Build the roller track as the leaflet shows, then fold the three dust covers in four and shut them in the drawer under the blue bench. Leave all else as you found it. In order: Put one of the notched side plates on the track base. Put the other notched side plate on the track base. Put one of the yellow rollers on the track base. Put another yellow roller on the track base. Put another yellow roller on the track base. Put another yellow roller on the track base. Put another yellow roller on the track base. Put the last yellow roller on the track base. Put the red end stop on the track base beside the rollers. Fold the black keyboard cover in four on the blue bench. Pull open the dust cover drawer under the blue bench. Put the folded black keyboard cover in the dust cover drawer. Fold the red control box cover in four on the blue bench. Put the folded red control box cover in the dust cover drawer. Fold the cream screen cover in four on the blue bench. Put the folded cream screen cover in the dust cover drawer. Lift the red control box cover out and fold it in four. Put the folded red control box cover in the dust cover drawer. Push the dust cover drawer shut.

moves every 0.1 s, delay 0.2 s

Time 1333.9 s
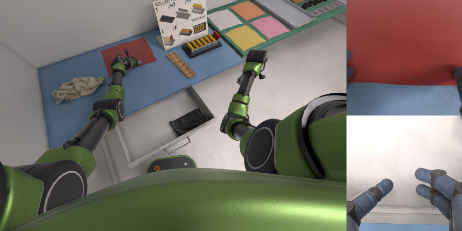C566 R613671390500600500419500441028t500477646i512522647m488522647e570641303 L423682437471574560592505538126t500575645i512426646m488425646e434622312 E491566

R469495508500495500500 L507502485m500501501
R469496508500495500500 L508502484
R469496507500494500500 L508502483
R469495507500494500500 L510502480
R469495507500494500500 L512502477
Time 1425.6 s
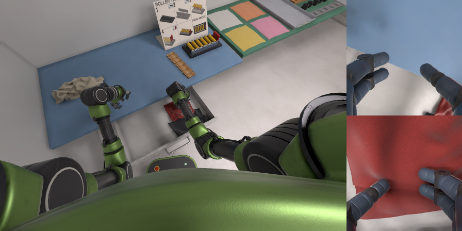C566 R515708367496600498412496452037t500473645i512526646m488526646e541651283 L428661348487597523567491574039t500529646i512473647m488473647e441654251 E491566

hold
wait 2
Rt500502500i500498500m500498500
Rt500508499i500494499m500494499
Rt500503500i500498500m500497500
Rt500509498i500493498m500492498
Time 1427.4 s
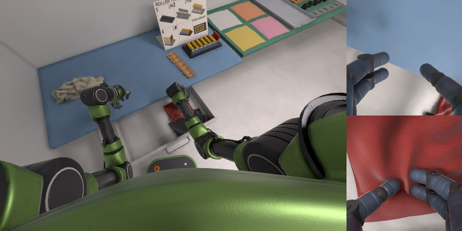C566 R515707363496600498413496451015t500485644i512517646m488517646e541649278 L428659342487597523566491574039t500529646i512473647m488473647e442652246 E491566

Rt500505499i500494499m500493499
Rt500510497i500490497m500489497
Rt500511496i500491497m500490497
Rt500505499i500495499m500495499
R500500499t500500501i500499501m500499501
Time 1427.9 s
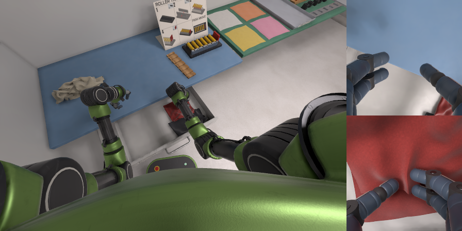C566 R515707363496600498413496451011t500486643i512514646m488515645e541649279 L428659342487597522566491574039t500529646i512473647m488473647e442652246 E491566

Rt500497502i500501501m500502501
Rt500497502m500502501
Rt500497502i500502501m500502501
Rt500497502
Rt500497502
Rm500501501
Ri500501501
Rt500496502i500502501m500501501
R501502499t500499501i500499500m500499500
Rt500505498i500495498m500495498
Rt500510496i500491497m500492497
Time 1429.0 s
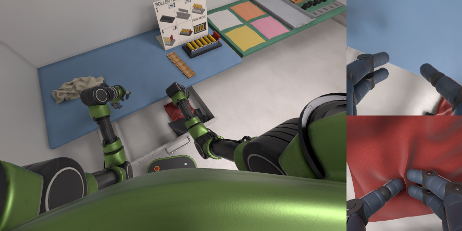C566 R515707363496600498413496451005t500489644i512512646m488512646e541649279 L428659342487597523566491574039t500529646i512473647m488473647e442652246 E491566

hold
R500501499t500504499i500496499m500496499
Rt500509496i500492497m500493497
Rt500510495i500491496m500492497
R500502499t500517490i500485493m500486493
Rt500522486i500481490m500482491
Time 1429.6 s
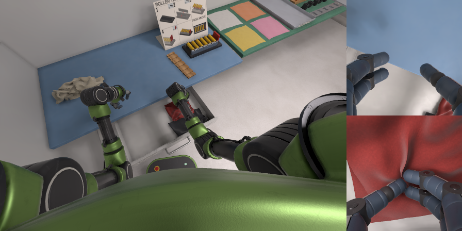C566 R516711361496600498412496452000t500494643i512508645m488507644e541652276 L429662341487597523567491574039t500529646i512473647m488473647e442656244 E491566

hold
hold
Rt500522486m500483491
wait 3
R501499499
R501496499
R501494499
R500492500
R499492502502499500500
R498493504504497501500
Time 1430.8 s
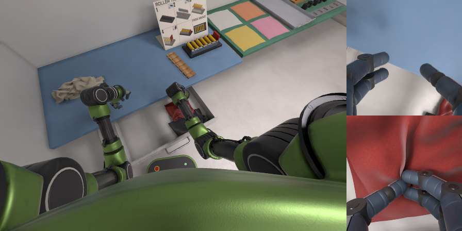C567 R516710361496600498412496452000t500496642i512506644m488505644e541652276 L429662341487597523567491574039t500529646i512473647m488473647e442656244 E491566

R497494506506496501500
R497496507507495501500
R496496508508494501500
R496497509508494501500
R496498509509493501500
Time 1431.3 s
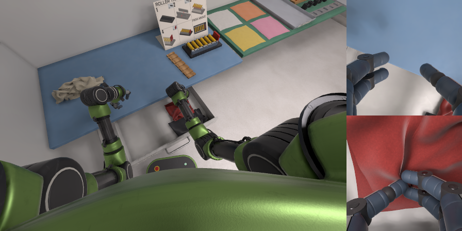C566 R514706369495600503414497449000t500496642i512505644m488505644e541651282 L428661348487597523567491574039t500529646i512473647m488473647e441654251 E491566

R496499509509493502500
R496501509508493502500
R496501509508493503500
R496502509508493503500
R497502509508494503500
